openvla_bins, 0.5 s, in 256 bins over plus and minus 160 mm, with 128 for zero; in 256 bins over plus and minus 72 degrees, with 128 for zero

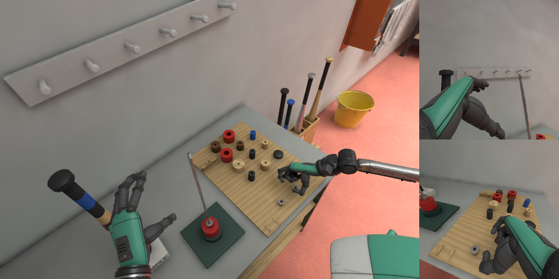R 288 179 825, -33 85 42, -63 -53 57, 26, tips 16 19 106, 16 75 107, 7 44 74, -10 40 66, -22 39 59. L -114 125 480, 26 -39 89, 54 82 20, 96, tips 15 12 123, 21 -106 124, 4 -106 125, -13 -107 122, -28 -104 102. Base. Camera 839, -11 -66 -75

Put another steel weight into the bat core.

157 121 137 128 128 128 67 128 128 128 128 128 128 128 128 128 128 128 128 128 128 128 128 128 128 128 128 128 255 128 128 128 128 128 128 128 128 128 128 128 128 128 128 128 128 128 128
